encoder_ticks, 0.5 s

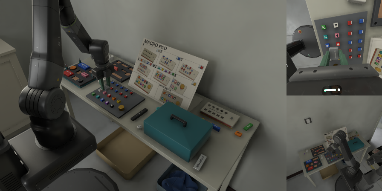R joints -28 36 111 0 33 -60, 415 112 97, 0 -1 -100, 100 -4 0, 29. Torso joints 450. Base. Camera -116 -669 759, 57 54 -62, 68 -73 -1
1733,2454,3311,2043,2429,1366,29,450,0,0,2048

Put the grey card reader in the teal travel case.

1556,2516,3213,2048,2461,1523,19,450,0,0,2048
